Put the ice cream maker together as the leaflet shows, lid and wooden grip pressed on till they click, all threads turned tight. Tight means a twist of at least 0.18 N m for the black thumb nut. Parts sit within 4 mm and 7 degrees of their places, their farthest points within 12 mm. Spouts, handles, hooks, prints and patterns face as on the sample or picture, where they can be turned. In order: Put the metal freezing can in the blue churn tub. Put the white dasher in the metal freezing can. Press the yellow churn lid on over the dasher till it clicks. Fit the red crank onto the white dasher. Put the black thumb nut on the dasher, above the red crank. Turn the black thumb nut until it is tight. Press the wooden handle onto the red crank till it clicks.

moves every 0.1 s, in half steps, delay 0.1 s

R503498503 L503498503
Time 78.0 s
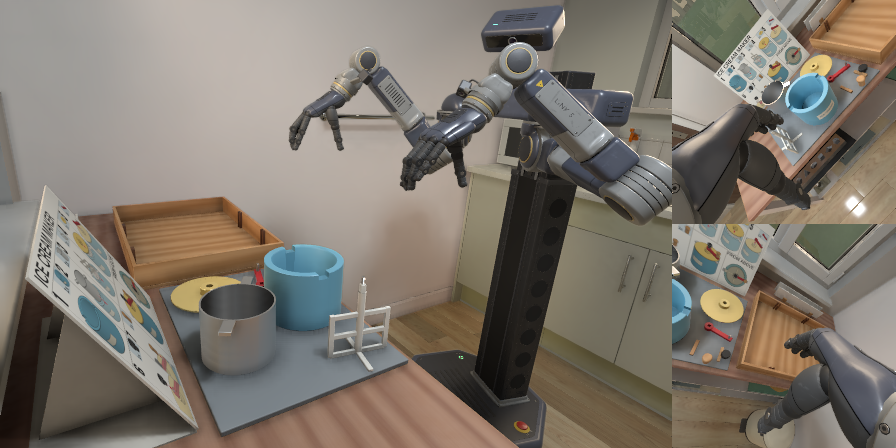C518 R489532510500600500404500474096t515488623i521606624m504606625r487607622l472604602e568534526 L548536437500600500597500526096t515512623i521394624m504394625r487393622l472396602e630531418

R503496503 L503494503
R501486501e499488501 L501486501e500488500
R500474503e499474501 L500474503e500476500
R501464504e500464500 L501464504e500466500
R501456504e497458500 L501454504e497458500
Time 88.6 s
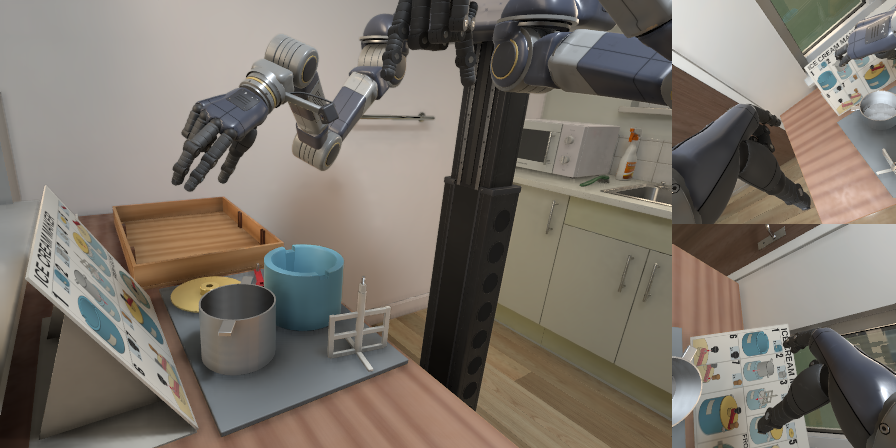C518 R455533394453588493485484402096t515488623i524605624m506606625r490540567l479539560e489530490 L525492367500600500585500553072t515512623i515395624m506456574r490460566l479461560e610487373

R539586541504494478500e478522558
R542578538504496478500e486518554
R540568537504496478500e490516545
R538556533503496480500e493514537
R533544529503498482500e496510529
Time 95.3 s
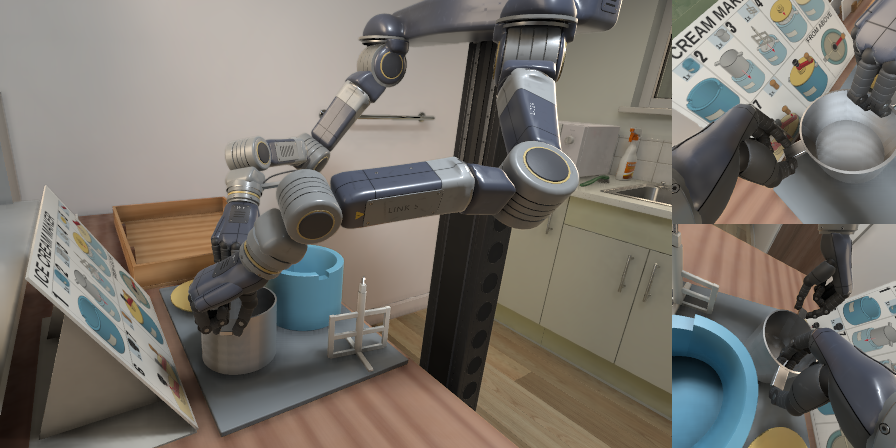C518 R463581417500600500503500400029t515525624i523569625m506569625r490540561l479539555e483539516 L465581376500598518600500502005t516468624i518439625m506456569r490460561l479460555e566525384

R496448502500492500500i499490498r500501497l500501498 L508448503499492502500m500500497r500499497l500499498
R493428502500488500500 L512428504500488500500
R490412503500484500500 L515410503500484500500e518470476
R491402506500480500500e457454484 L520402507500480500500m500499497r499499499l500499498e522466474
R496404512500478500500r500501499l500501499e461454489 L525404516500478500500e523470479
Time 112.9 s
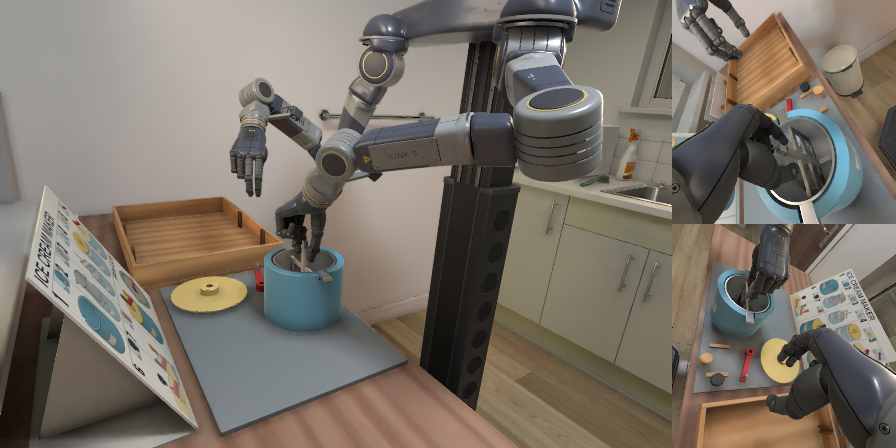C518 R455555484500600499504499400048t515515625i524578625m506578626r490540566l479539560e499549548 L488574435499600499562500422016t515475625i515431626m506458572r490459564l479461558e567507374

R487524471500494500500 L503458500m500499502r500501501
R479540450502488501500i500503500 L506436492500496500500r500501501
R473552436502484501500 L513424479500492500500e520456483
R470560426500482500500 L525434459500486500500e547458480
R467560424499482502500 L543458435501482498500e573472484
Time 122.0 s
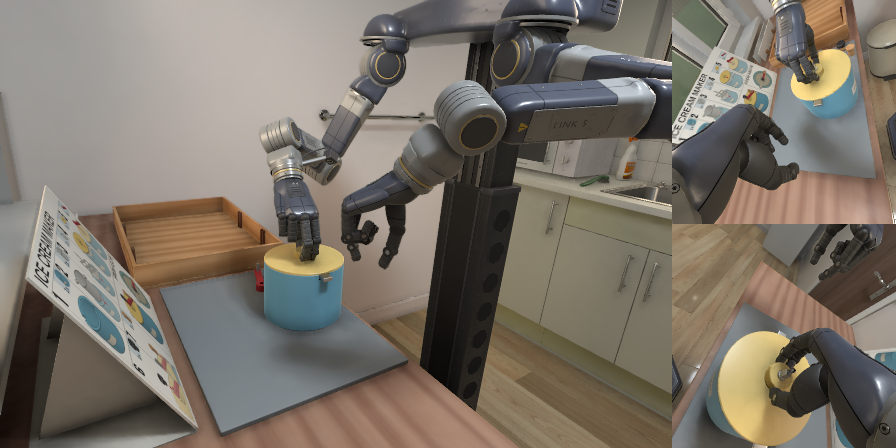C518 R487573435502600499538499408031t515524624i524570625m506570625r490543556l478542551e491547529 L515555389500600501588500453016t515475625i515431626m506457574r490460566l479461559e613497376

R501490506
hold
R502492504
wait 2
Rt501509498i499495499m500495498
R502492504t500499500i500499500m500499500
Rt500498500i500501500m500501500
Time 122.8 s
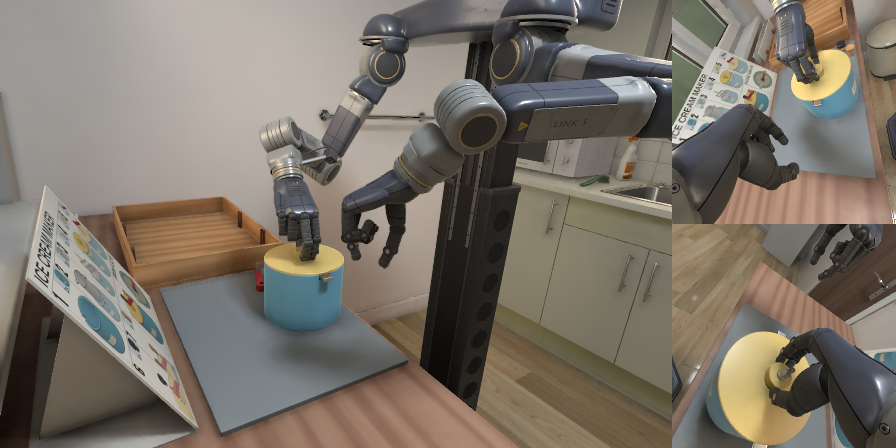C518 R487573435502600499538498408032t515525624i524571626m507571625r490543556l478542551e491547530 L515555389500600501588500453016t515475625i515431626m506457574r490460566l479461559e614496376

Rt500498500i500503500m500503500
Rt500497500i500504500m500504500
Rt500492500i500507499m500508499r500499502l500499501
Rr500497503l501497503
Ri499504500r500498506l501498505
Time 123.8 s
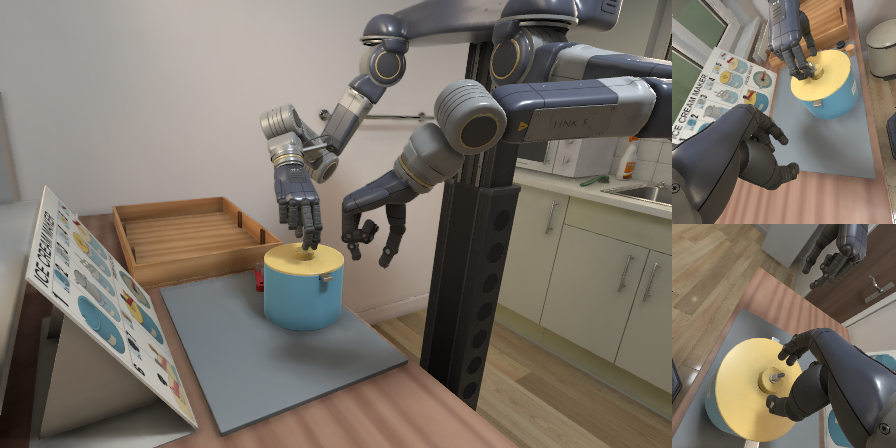C518 R487565436502600499538498407051t515514624i523580626m507580625r490541563l478539556e489545529 L515555389500600501588500453016t515475625i515431626m506457574r490460566l479461559e614496376

R493454512500518500500t500505500i500495500m500495500r500499502
R485474521500532500500
R477490528500538500500t500504500i500495500m500495500
R476500530500538500500t500504500i500495500m500495500
R473508530502538501500i500495500m500495500
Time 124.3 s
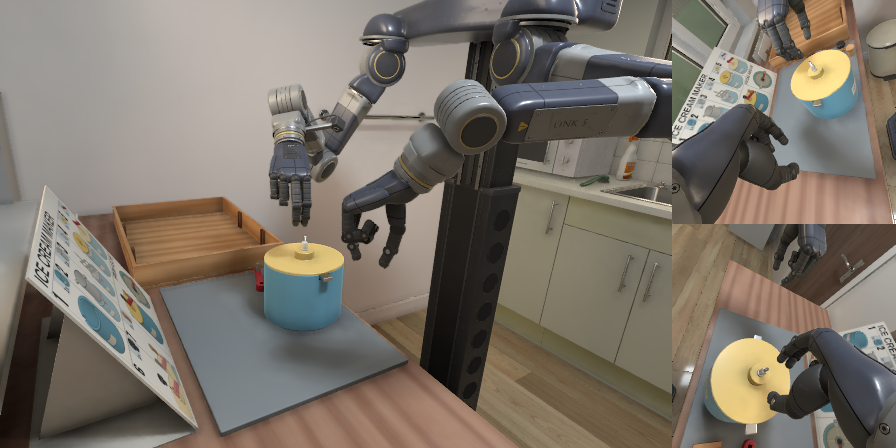C518 R483557440502600499514498401041t515519624i523574626m506574625r490540566l479539560e488545530 L515555389500600501588500453016t515475625i515431626m506457574r490460566l479461559e614496376

R474512528502540501500t500503500
R474512528500538500500t500501500m500499500
R476514530500538500500t501507499i500496499m500497499r500500499l500500499
R476516530502538501500t500499500i500499500m499500500r499500500l500500499
R477516528502538501500t500505499i500497499m500497499r500500499
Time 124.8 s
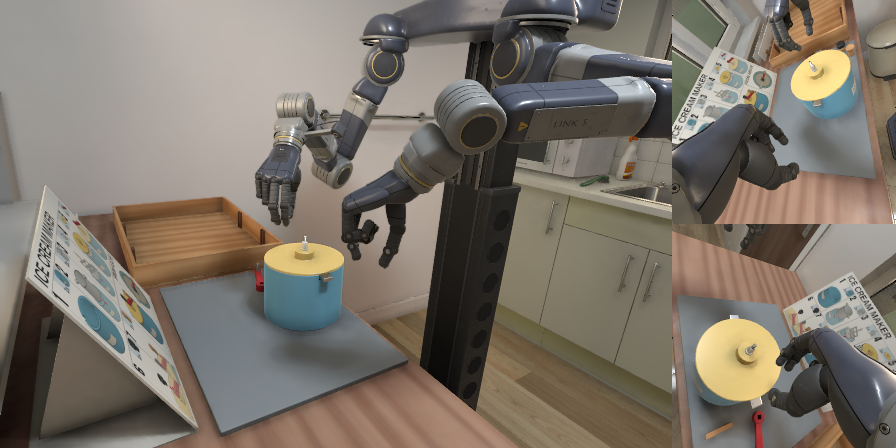C518 R476560447501600499477499403030t515524624i523569625m506569625r490540566l479539559e499551535 L515555389500600501588500453016t515475625i515431626m506457574r490460566l479461559e614496376

R476514527502538501500t500498501i500502501m500501501r500500501l500500501
R476514527500540500500
R476516527500540500500t500498501
R477518528502538501500i500501500
R477518528502538501500
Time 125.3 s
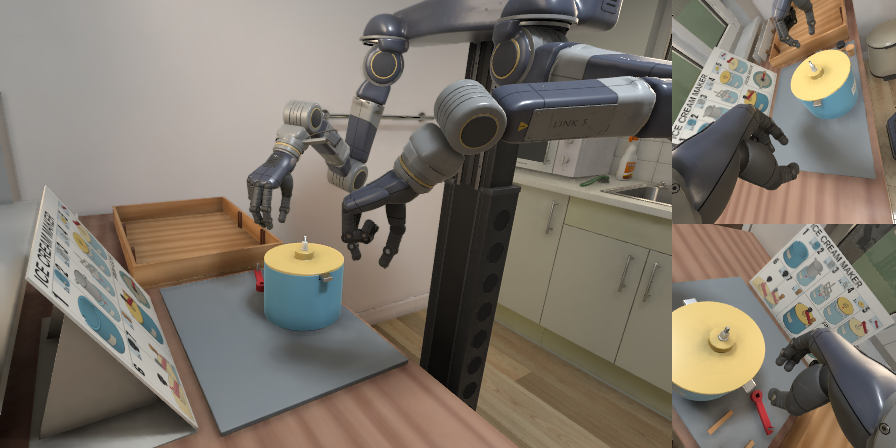C518 R469565454501600499443500418032t515523625i523570626m506570625r490540566l479539560e510554536 L515555389500600501588500453016t515475625i515431626m506457574r490460566l479461559e614496376

R477518528502538501500
R477518525502538501500
R478520524500538500500
R480524525500538500500
R481526523502538501500
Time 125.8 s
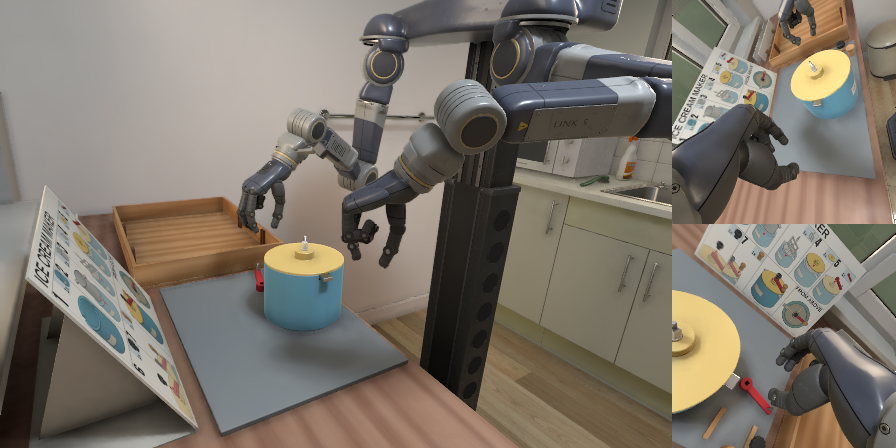C518 R463570460501600499418500443032t515523625i523571626m506570625r490540566l479539560e518556536 L515555389500600501588500453016t515475625i515431626m506457574r490460566l479461559e614496376

R486530519502538501500
R491532513500536500500
R494522508499524502500
hold
R500502503500502500500
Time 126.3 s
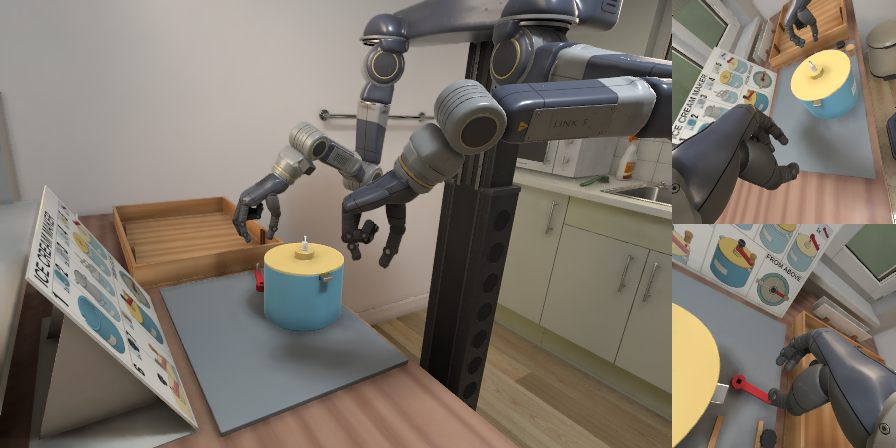C518 R460577464500600500405500469032t515523625i523571626m506570625r490540567l479539560e521556536 L515555389500600501588500453016t515475625i515431626m506457574r490460566l479461559e614496376

hold
hold
R500504503e490506503 L500504503e498502499
R500518503e490520503 L500518503e498516499
R500536503e497534500 L500536503e498534499
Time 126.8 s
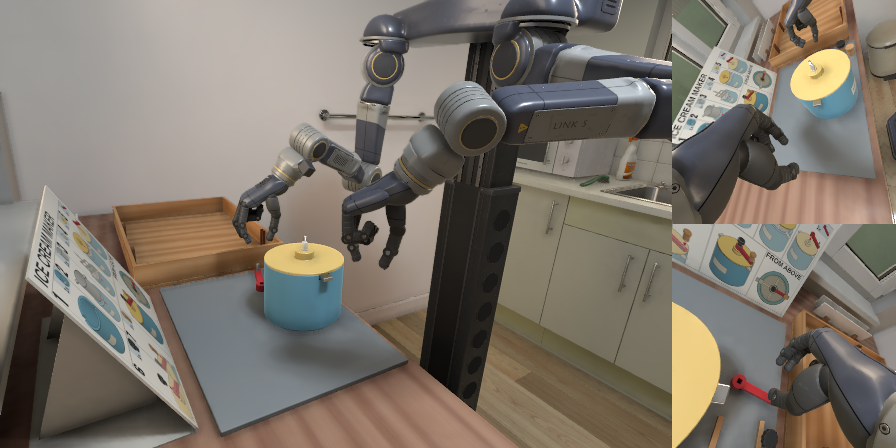C518 R460578464500600500405500470032t515523625i523571626m506570625r490540567l479539560e520556536 L515556389500600500588500453016t515475625i515431626m506457574r490460566l479461559e614497376

R502548501e503542500 L500548503e497546500
R500550503e504544501 L500550503e499548502
R500546503e502542501 L500544503e500546500
R502540504e498540499 L502538501e500540500
R502532504e493540500 L502532501e498536499
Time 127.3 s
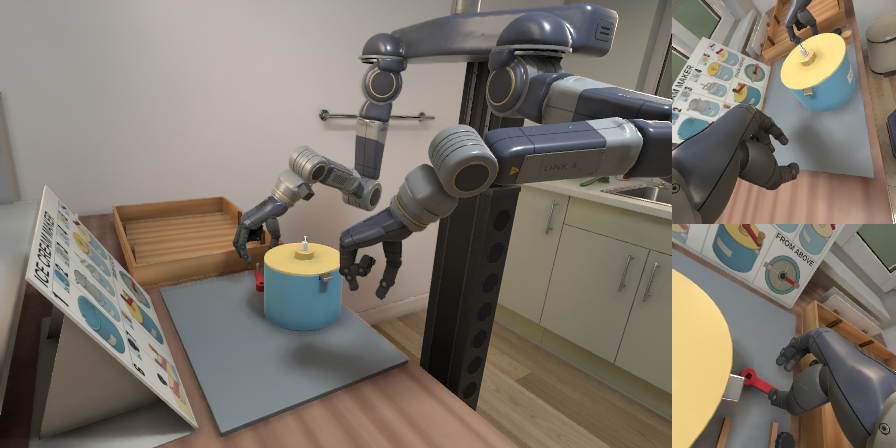C518 R460591464500600500405500469032t515523625i523571626m506570625r490540567l479539560e521567536 L515569389500600501588500453016t515475625i515431626m506457574r490460566l479461559e613508376

R500520503e488534499 L500518503e500526497
hold
L500498503
hold
hold
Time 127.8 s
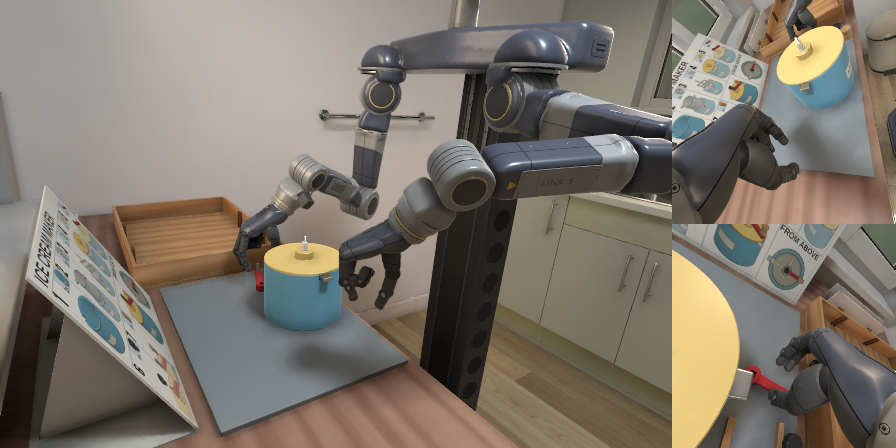C518 R460595464500600500405500469032t515523625i523571626m506570625r490540567l479539560e520574536 L515572389500600501588500453016t515475625i515431626m506457574r490460566l479461559e614513376

hold
R503514502
R506530502502500501500
R505534504
R503530502
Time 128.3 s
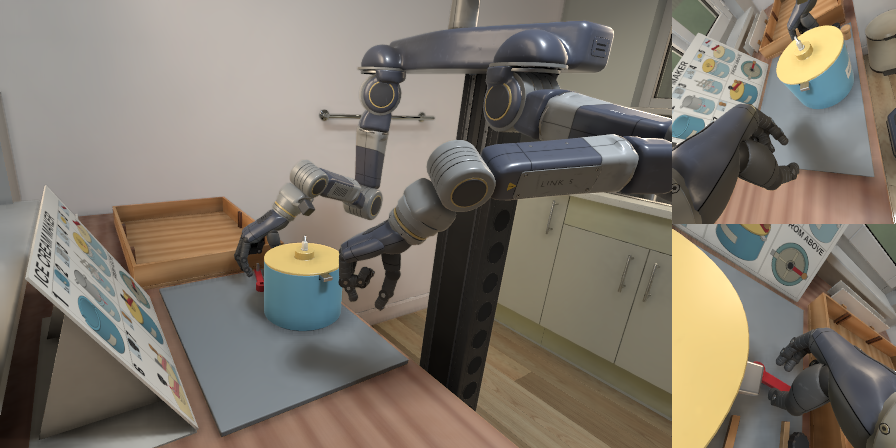C518 R460599464500600501405500469032t515523625i523571626m506570625r490540567l479539560e523574536 L515572389500600501588500453016t515475625i515431626m506457574r490460566l479461559e614513376

R500522503
R500514503t500505500i500494500m500495500
R500508503t500506500
Ri500493500m500494500
R500502503t500505500i500493500m500494500
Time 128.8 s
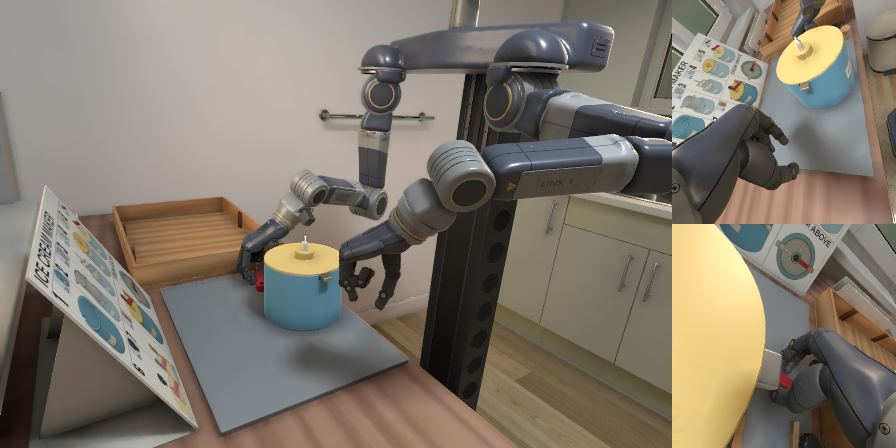C518 R460603464500600501405500470023t515527625i524566626m506566626r490540567l479539560e526574536 L515572389500600501588500453016t515475625i515431626m506457574r490460566l479461559e614513376

Rt500505500i500493500m500494500
Ri500493500m500494500
R502502501t500505500i500492499m500494500
Rt499500500i500491499m500499500
Rt500505498i499495498m500498498r500500499l500500499
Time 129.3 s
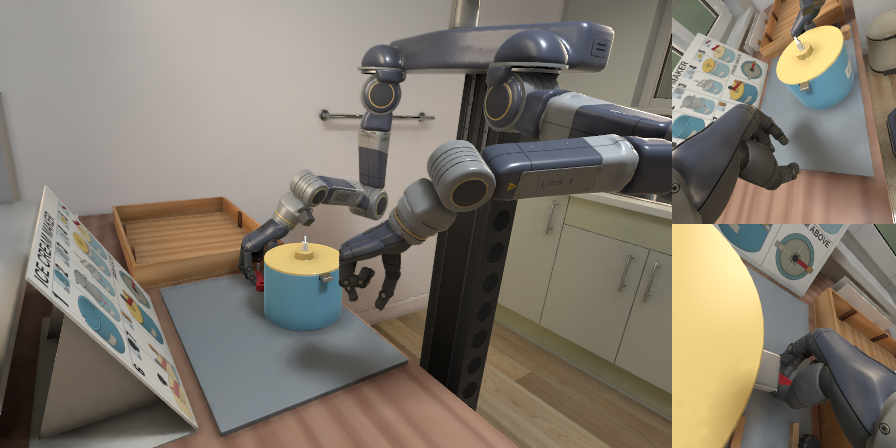C518 R460603464499600501405499470012t515531625i524559627m506558626r490540567l479539560e526574536 L515572389500600501588500453016t515475625i515431626m506457574r490460566l479461559e614513376

Rt500511496i498494497m500496497r500500498l500500498 L500498503
R504492501t501517495i498493497m500493497r500500497l501500497e497490500 L500490503e498490499
R503476502t502517495i498492497r500500497e497474500 L500472503e498474499
R499458504t502516495m499493497r500500497l501501497e496462499 L500456503e500462500
R499448504i498491497r500500497e491458499 L500448503e500456500
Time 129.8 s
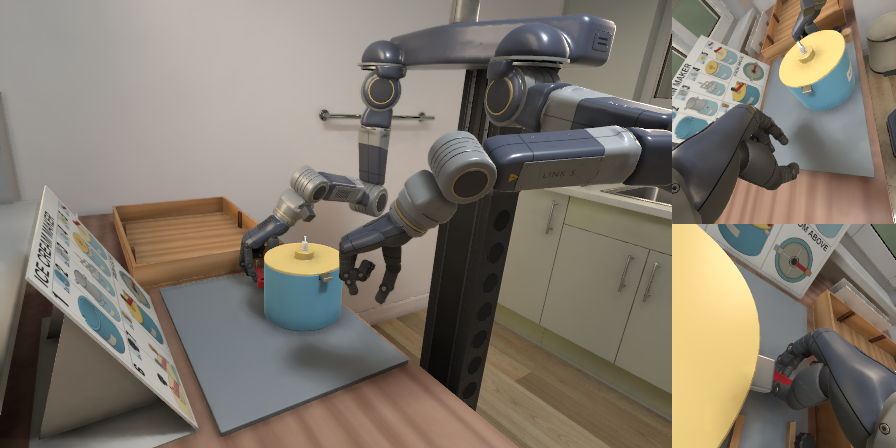C518 R460600464500600501405500470011t515533624i524558626m507559626r490540563l479539557e526571536 L515568389500600501588500453016t515475625i515431626m506457574r490460566l479461559e614511375

R500448503r500500497l501500498e491458499 L500450503e500456500
R500456503r500500497l500500498e496458499 L500456503e500458500
R502460501e497458500 L500460503e500460500
R502468501r500501497l500500498e503458500 L500468503e499464502
R500482503e506470499 L500482503e499476502
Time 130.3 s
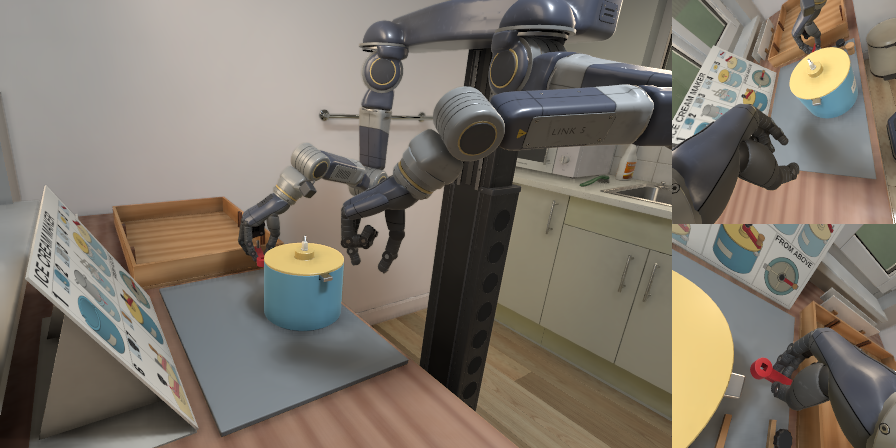C518 R460587464499600501405500470011t515533624i524558626m506558625r490540559l479540554e525560536 L515556389500600501588500453016t515475625i515431626m506457574r490460566l479461559e614499375

R500496503l500501498
hold
Rt503515496r499501499
hold
R500496503t503515495l500501499
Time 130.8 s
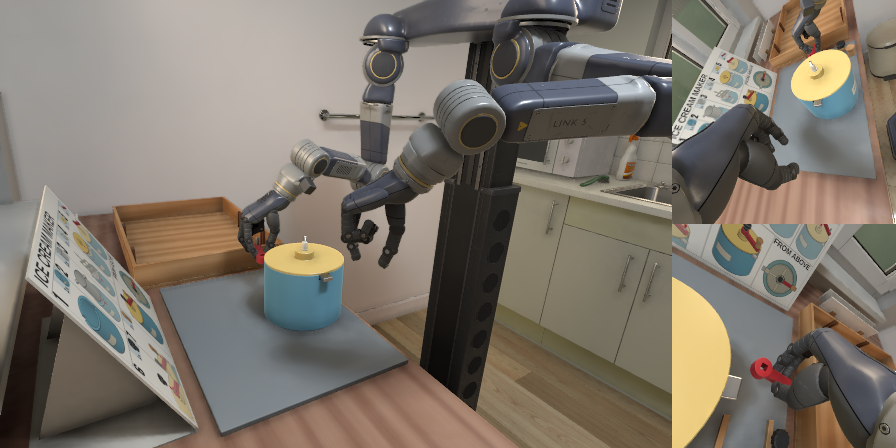C518 R460586464500600501405500470011t515533624i524558626m506558625r490541557l478541552e526556536 L515555389500600501588500453016t515475625i515431626m506457574r490460566l479461559e613496376

R503474502500496500500r500501499
R507446498498492499500
R520426483500488497500
R536418467501486498500
R551424453501484498500
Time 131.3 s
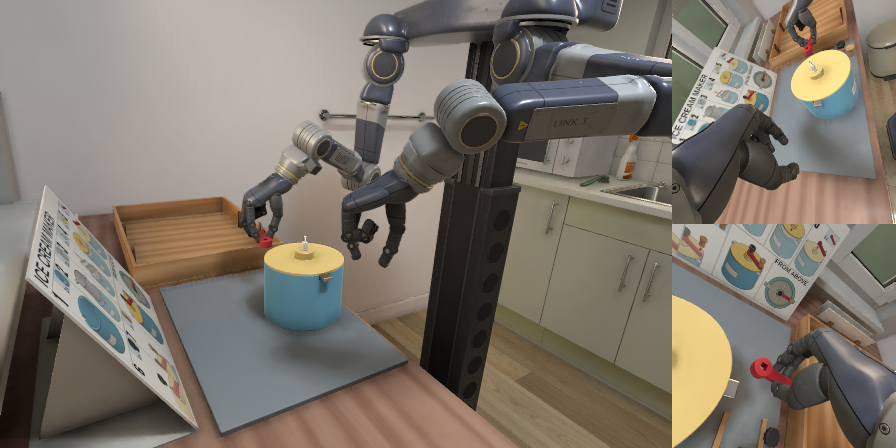C518 R463574461500600500407500463011t515533624i524558626m506558625r490542556l478542551e520556536 L515555389500600500588500453016t515475625i515431626m506457574r490460566l479461559e613496376

R561434443501482498500
R568442438500482500500
R568446438498484499500
R555474451500486497500
R538506468501490498500
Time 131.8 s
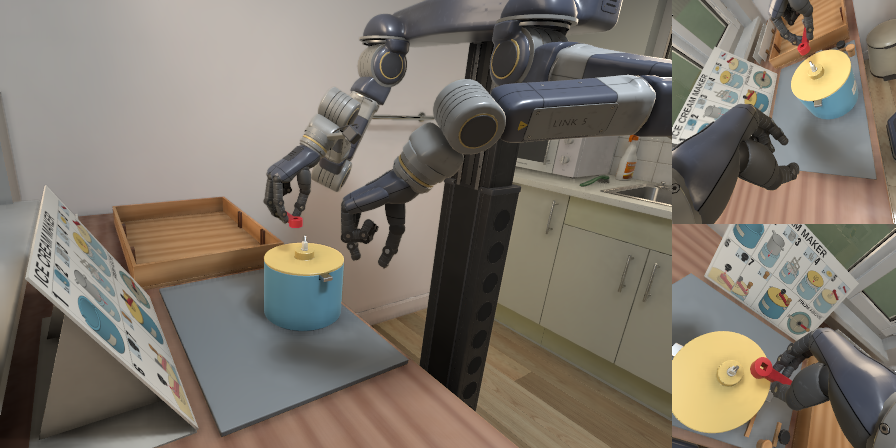C518 R480558445500600501414501449011t515533624i524558626m506558625r490542556l478542551e499550525 L515555389500600501588500453016t515475625i515431626m506457574r490460566l479461559e613496376

R521516485500494500500
R507508498 L502498504
hold
hold
R498506503498498503500
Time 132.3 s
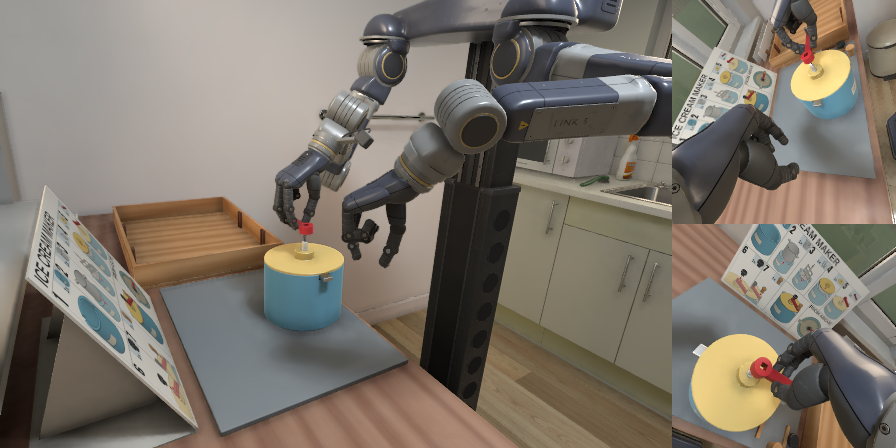C518 R484560441501600502416501446011t515533624i524558626m506558625r490542556l478542551e498550522 L515555389500600500588500453016t515475625i515431626m506457574r490460566l479461559e614496376

R498512503496498505500
R499514504
R500514503499500502500
R500516503
R500516503
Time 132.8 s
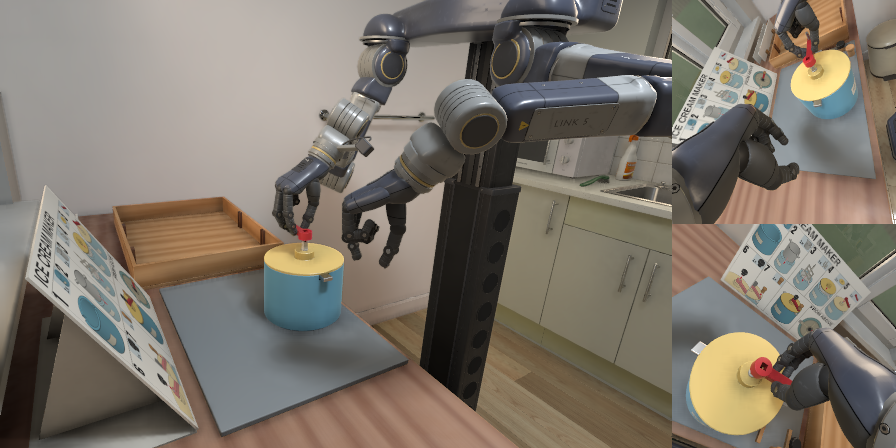C518 R483564441498600500417499445011t515533624i524558626m506558625r490542556l478542551e501551525 L515555389500600501588500453016t515475625i515431626m506457574r490460566l479461559e614496376

R500514503
R500514503
R500516503
R500514503e502502507
R500508503e496500505
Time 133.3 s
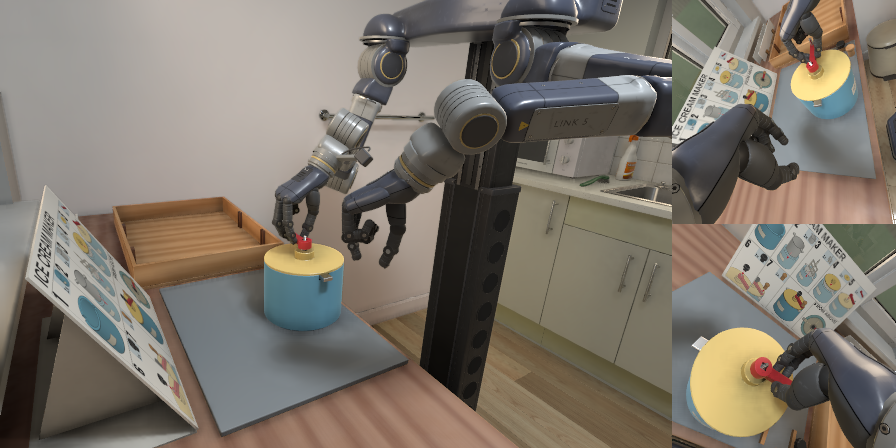C518 R483568441498600500416499445011t515533624i524558626m506558625r490542556l478542551e504552527 L515555389500600501588500453016t515475625i515431626m506457574r490460566l479461559e614496376

hold
hold
hold
R500498503t501508498i499495499m500497499
R500496503t500499500i500499500m500499500
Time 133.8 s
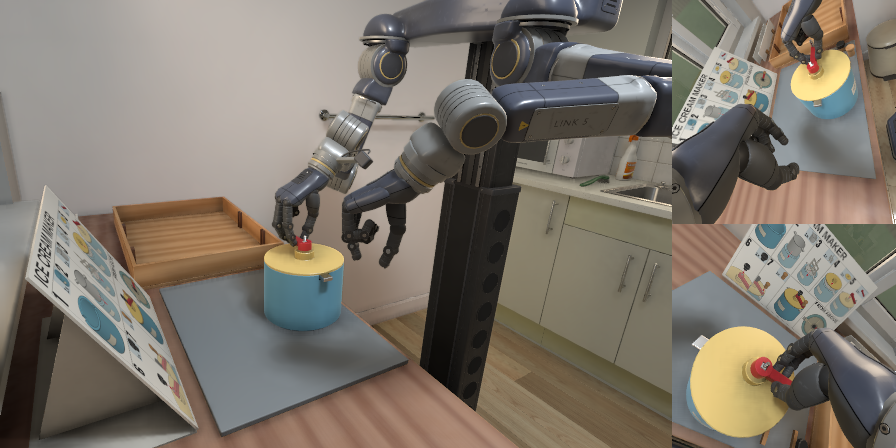C518 R483569441498600500416498445011t515533624i524558626m506558625r490542556l478542551e504552527 L515555389500600501588500453016t515475625i515431626m506457574r490460566l479461559e614496376

Rt500498500i500501500m500501500
Rt500498500i500503500m500503500
Rt500497500i500504500m500504500
Rt500493500i500510500m500508500r500499502l500499501
Rt500495500i500509499m500508500r500497503l501497503
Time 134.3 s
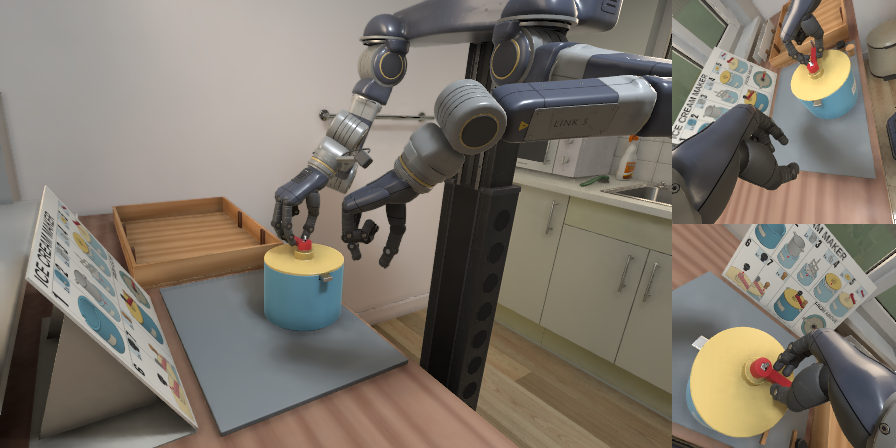C518 R483569441498600500416499445018t515529625i524562626m506562626r490542556l478542551e503552527 L515555389500600501588500453016t515475625i515431626m506457574r490460566l479461559e614496376

Ri500506499r500499506l500499504
Rr500499504l500499503
R500496503r500500503l500501504
R500474503r500500502l501499504
R500450507500498500500r500500502l501499504
